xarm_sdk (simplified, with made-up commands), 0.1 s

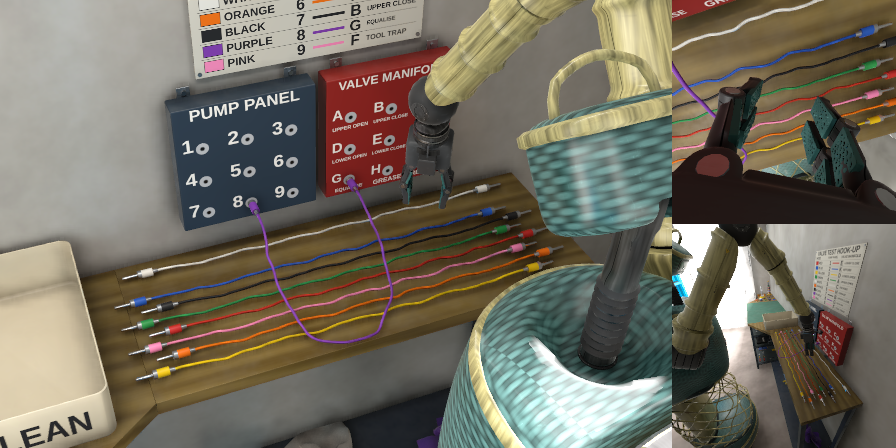R 694 -253 961, 12 -11 -99, -67 -74 0, 56. Base. Camera -369 601 2007, 65 -40 -64, -52 -86 1
arm.set_servo_cartesian([693.6, -252.9, 961.1, -179.9, -9.5, -42.1])
arm.set_gripper_position(426)
base.move(0.0, 0.0, 0.0)

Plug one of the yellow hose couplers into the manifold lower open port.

arm.set_servo_cartesian([670.4, -275.3, 956.8, -180.3, -8.4, -51.0])
